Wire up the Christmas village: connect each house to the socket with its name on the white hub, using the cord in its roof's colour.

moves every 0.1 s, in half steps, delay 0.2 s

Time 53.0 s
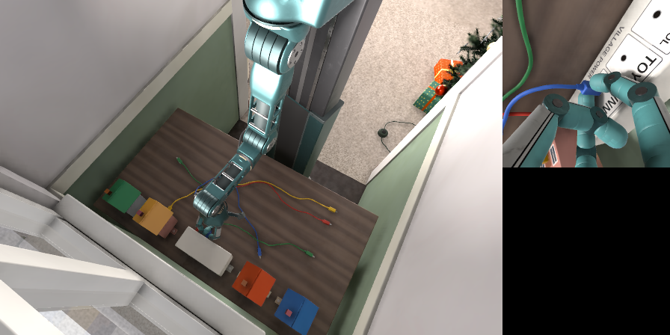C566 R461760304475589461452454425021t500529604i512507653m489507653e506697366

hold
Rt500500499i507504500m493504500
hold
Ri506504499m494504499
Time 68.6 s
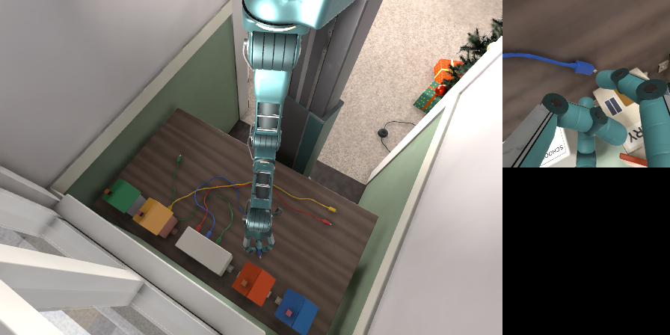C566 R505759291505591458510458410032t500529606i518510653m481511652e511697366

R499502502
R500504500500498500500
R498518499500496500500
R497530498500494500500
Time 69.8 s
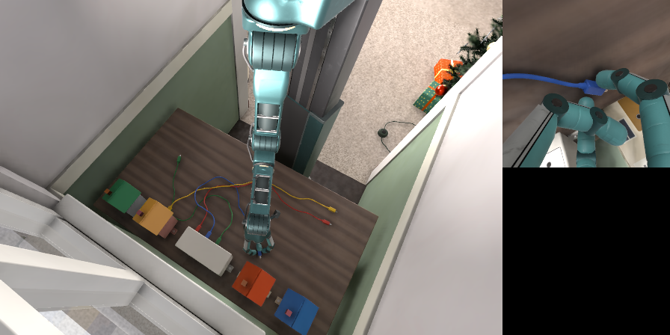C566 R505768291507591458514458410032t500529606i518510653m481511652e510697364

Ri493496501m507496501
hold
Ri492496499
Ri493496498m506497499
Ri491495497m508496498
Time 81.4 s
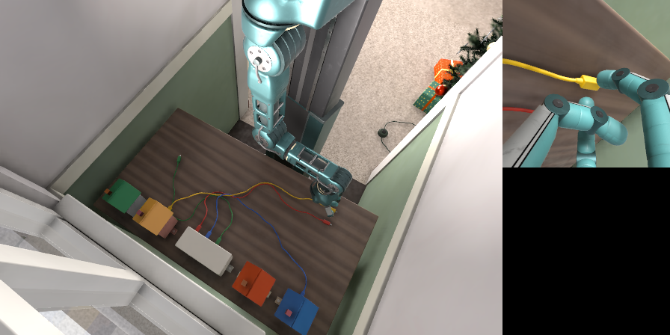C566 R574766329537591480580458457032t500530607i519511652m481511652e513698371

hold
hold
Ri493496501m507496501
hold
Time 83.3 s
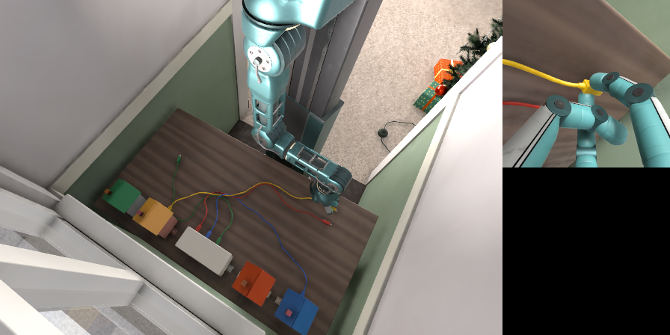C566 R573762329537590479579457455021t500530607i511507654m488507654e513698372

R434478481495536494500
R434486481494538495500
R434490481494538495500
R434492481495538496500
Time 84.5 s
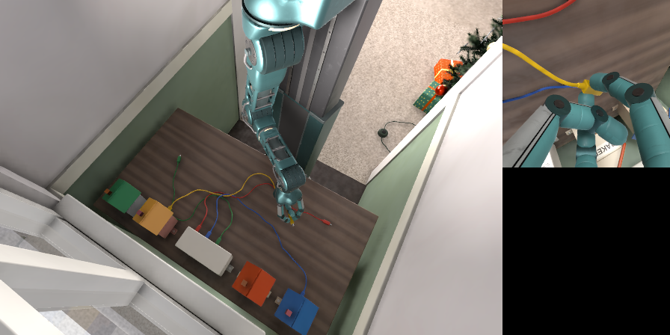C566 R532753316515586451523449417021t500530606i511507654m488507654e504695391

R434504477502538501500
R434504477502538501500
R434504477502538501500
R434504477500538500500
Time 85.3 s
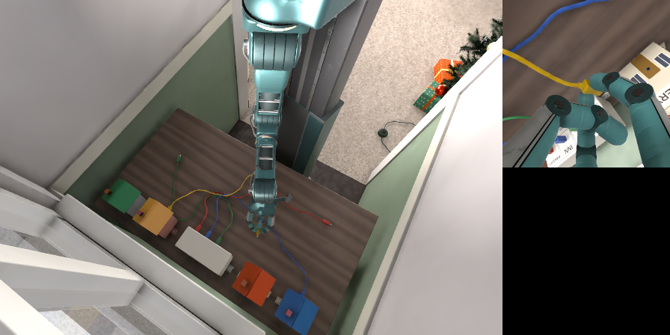C566 R504753306488586451478450417021t500530607i511507654m488507654e512696387

R440500473499534502500
R450500474499526502500
R464502475500516503500
R481502482
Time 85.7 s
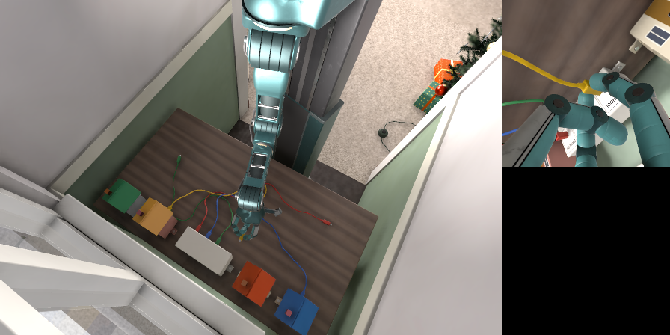C566 R491753301476586455458449425021t500530606i511507654m488507654e513697379

hold
hold
hold
hold
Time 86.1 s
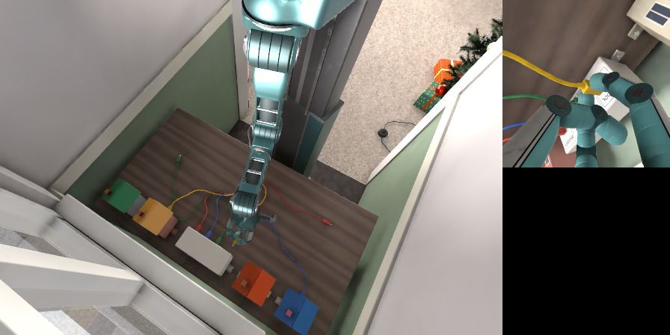C566 R487753298473586456455449427021t500529607i511507654m488507654e512698374

R496510499501500498500
R490520497502502497500
R484528495505502496500
R482530494506500495500
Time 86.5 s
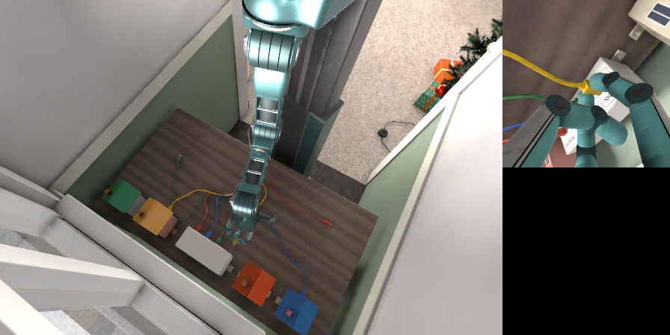C566 R486754298473586457455449427021t500530606i511507654m488507654e512698374

R483526492506500495500
R486518489
R490510490
R493504492
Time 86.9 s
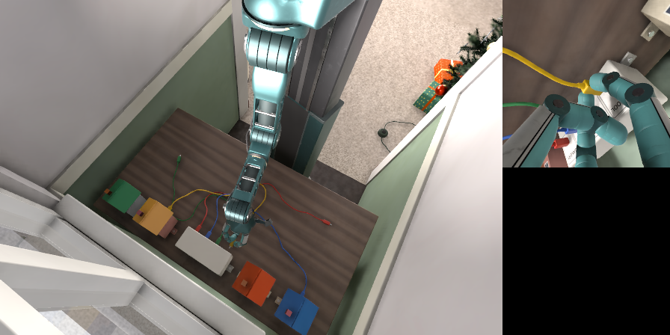C566 R483759297476589460453454425021t500529607i511507654m488507654e510698370

R496502495
R496502495
R495502494
R496502492
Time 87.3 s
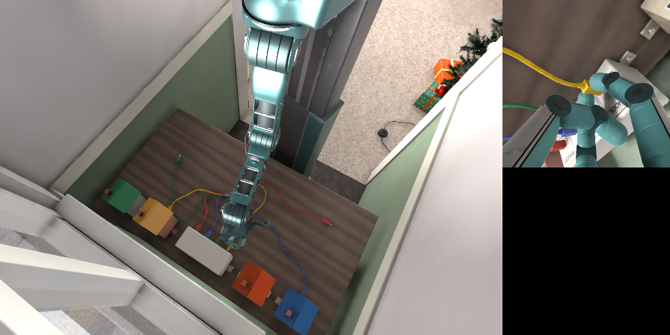C566 R482760295476589461453454425021t500530607i511507654m488507654e509697367

R495502491
R495502491
R493502489
R491502485500500500500
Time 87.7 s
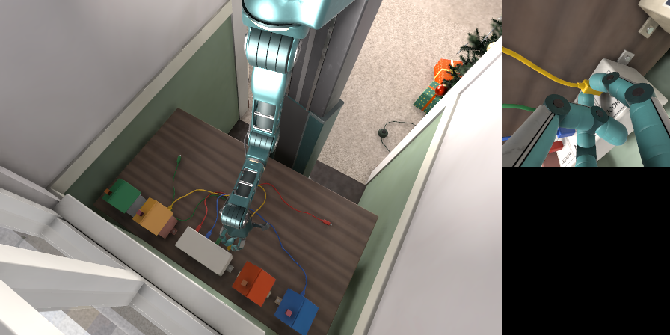C566 R481760294476589461453454425021t500530606i511507654m488507654e509697366

R491502483
R488502480
R486504479t500499497i496498497m505497497
R486502476i494497496m507496496
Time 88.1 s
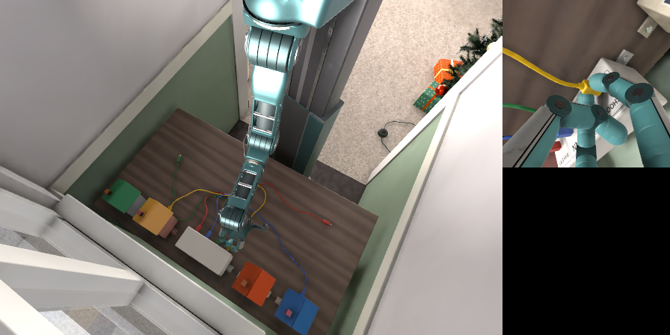C566 R481760293476589462452455424021t500529607i511506654m489507654e508697364

R485502473i492496495m509495494
R484502472i490494494m511494494
R486504476t500500501i488493494m512493494
R489502481t500501502i490494496m511494496
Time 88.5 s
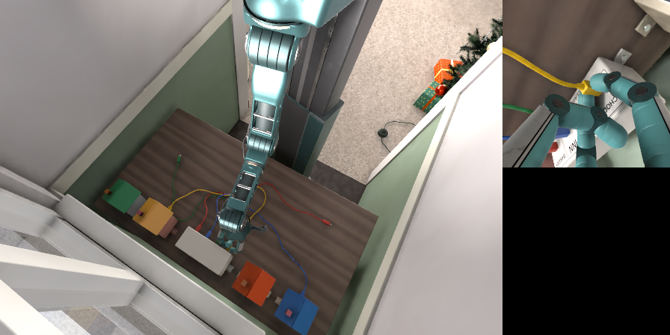C566 R480760292476589462452455424020t500529604i512507653m489506652e507697362

R495502491
R500500497
R500502497
hold
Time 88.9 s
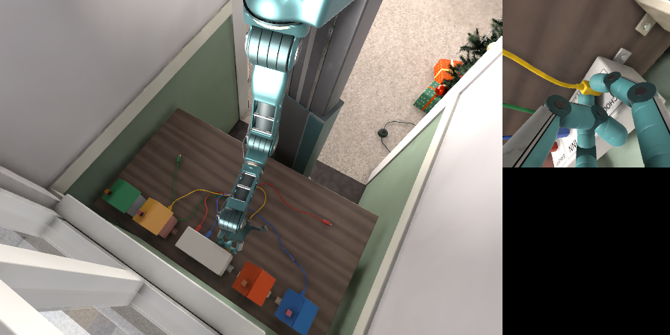C566 R480760292476589461453455425021t500529606i512507653m488507653e507697362

R498502496
hold
Rt500499498i506504500m494504500
Rt500499499
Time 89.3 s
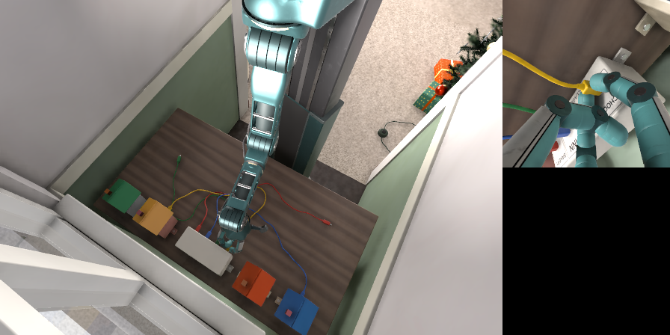C566 R480760292476589461453454425022t500530606i512507653m488507654e508697363

Ri506504499m494504499
Rt500500501i506504500m493504500
Rt500501502i502501500m497501500
Rm499500500
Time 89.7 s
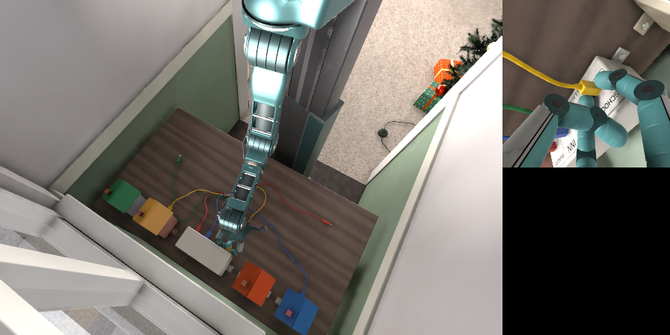C566 R480760292476589461453454425029t500529604i517510653m483510653e508697363

hold
hold
hold
hold
R511486516496500502500m500500499
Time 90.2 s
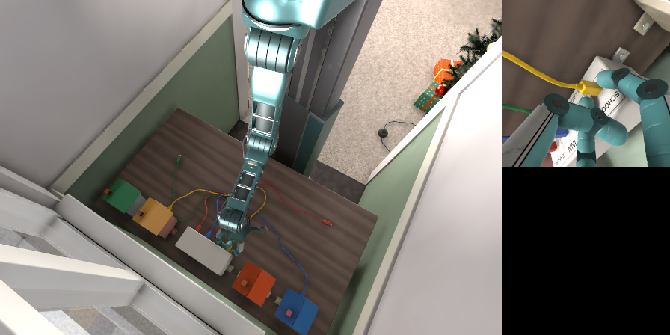C566 R480760292476589461453454425033t500530606i519511653m481511653e508697363

R522470530494498505500
R541466539494488505500
R555472537495476504500
R565486530496468502500
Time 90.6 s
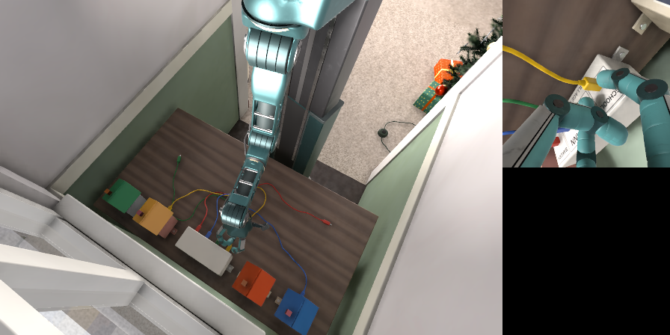C566 R482757294475588459454452426032t500530606i519511653m481511652e509697368

R567498522497464500500
R565504517500462500500
R563504516500460500500
R566502516500460500500
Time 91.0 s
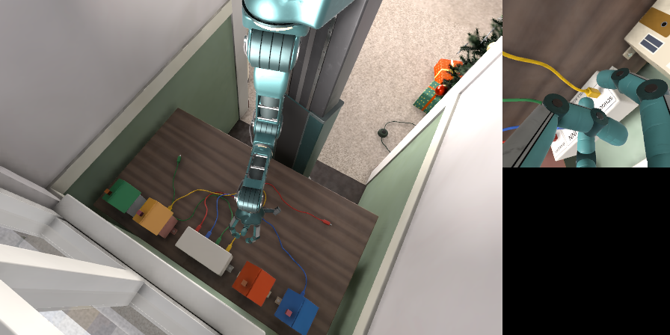C566 R494753301482586452470449420033t500530606i519511653m481511652e512697379

R566502516500460500500
R566500516498460499500
R565502515500462497500
R565502515501462498500
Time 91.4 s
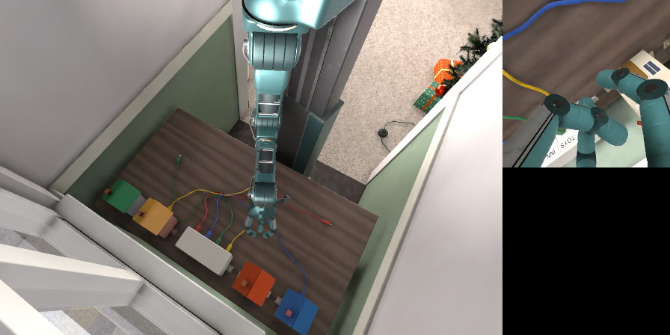C566 R508753304495586449494449414033t500530606i519511653m481511652e512697384

R565502515500462500500
R565502515500460500500
R565502515500460500500
R566502513501460498500
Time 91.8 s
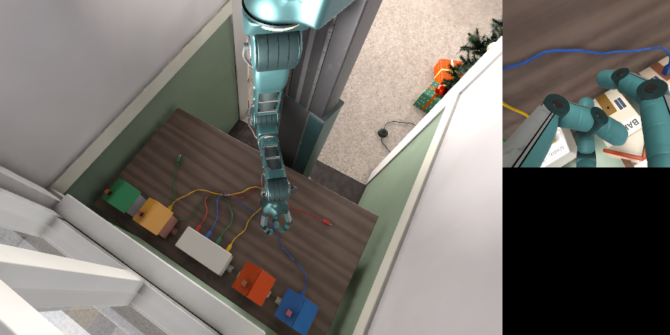C566 R521753307510586449517449416033t500530606i519511653m481511652e509696387

R566504513501462498500
R566506513501462498500
R566506513502462501500
R566508513502460501500
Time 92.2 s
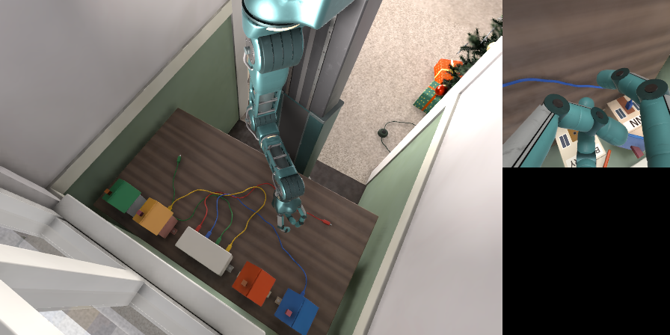C566 R535753310523586454539449424033t500530606i519511653m481511652e507697385

R567508512503460502500
R567510512503462502500
R565512510505462504500
R563516511506464505500
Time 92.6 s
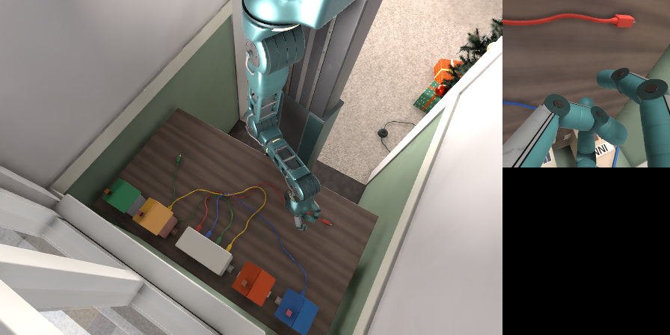C566 R549754313534587463559450437033t500530606i519511653m481511652e507697380

R558518510507466508500
R547520508505472506500
R532520505504482505500
R516512502502492501500
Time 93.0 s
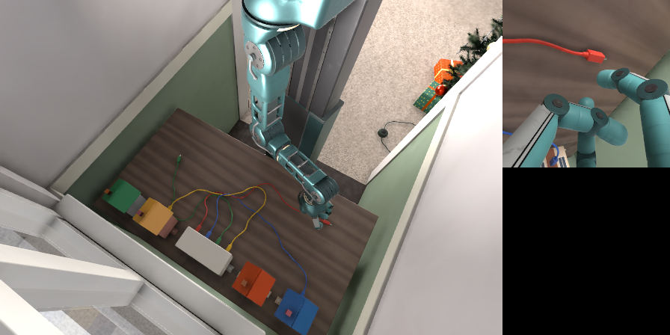C566 R562757316538589476576455452033t500530606i519511653m481511652e512698372

R506506502500496500500
hold
hold
R498516499500502500500
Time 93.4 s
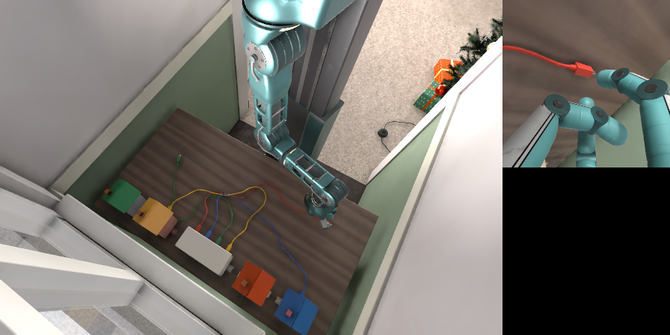C566 R567759317538590480580457459033t500530606i519511653m481511652e515697369

R498530499
R500536500500502500500
R500532500
R500526500
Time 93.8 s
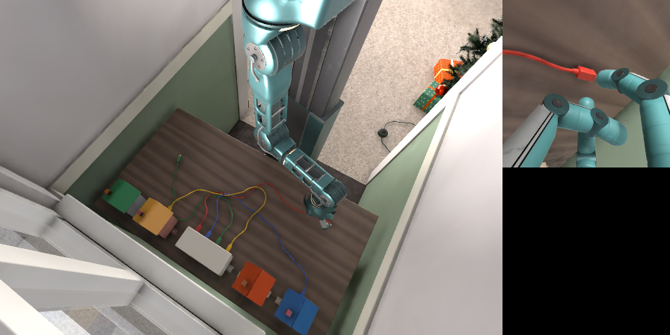C566 R567762317538591480580457458033t500530606i519511653m481511652e515697369

R500520500
R500512500
R500506500
hold
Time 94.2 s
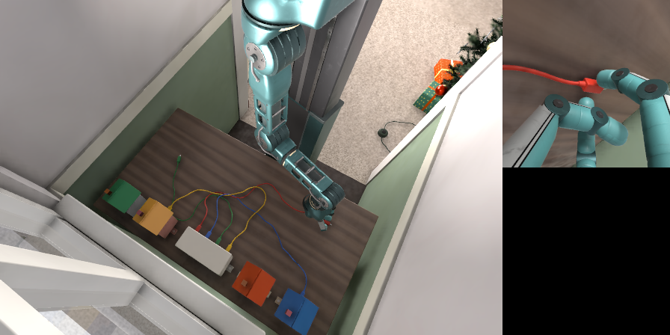C566 R567767317538590480580457458033t500530606i519511653m481511652e515697369

hold
Ri492496500m507496501
Ri493496501
Ri493496500
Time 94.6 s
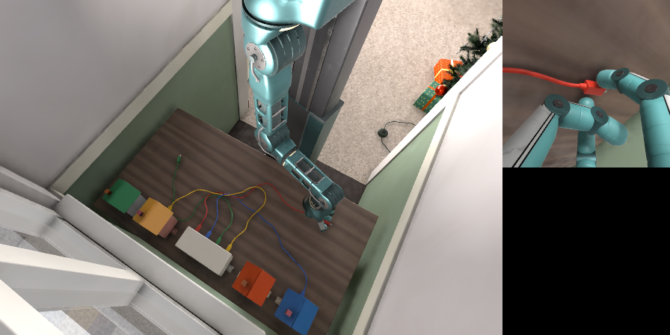C566 R567768317538590480580457458032t500530606i519511653m481511652e515697369

Ri494497499m506496499
Ri492496497m508496498
Ri489494495m509495497
Ri488493494m510494496
Ri487493493m512493495
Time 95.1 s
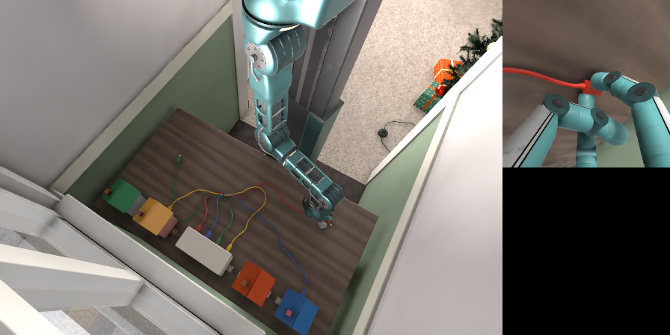C566 R567768317538590480580457458023t500530606i512507654m487507654e515697369

Ri486492492m513493493
Rm514492492
hold
hold
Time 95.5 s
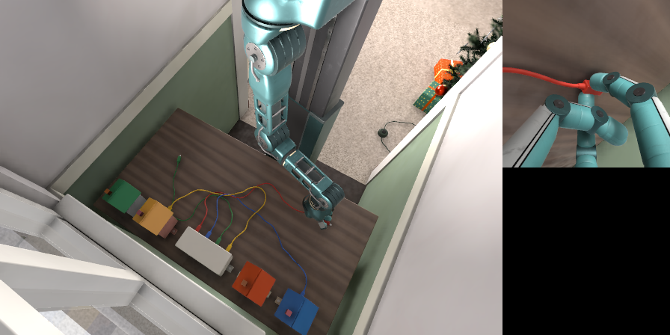C566 R567767316538590480580457458022t500530606i512507654m488507654e515697369

R498480499502502501500
R494458498500506500500
R483448489498516496500
R468456485496526495500
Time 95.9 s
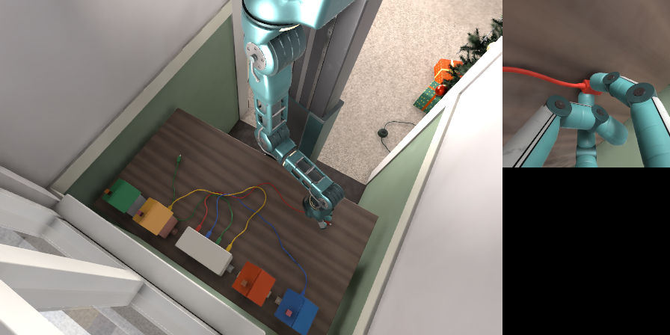C566 R566766317537591480580458457022t500530606i512507654m488507654e515697369

R459468481495534494500
R456480481495536494500
R458486480495538494500
R458490480496538495500
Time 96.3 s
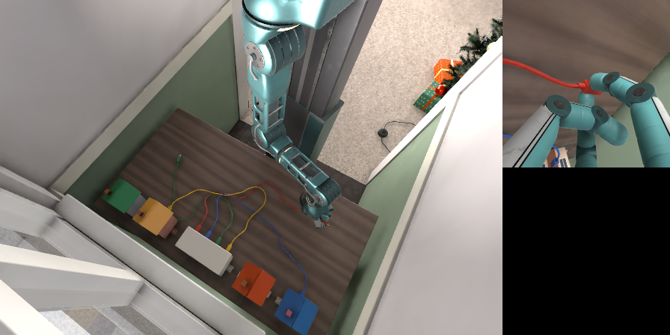C566 R561757314536589472571454446022t500530606i512507654m488507654e512698372

R458492480497538498500
R459494478497538498500
R457496477496538499500
R457498477497538500500
